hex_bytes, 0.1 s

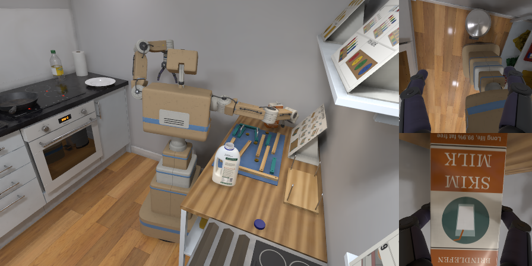R 639 729 1636, -21 34 92, -97 0 -23, 86, tips 0 -51 147, 0 51 147. L -214 556 1768, 0 100 0, 98 0 -19, 126, tips 0 75 146, 0 -74 147. Base. Camera 837, 4 50 87, 100 -7 0

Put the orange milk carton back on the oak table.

7BF7F37E28008008006F4800800800800800800800800800800800800000800800800800800800800800800
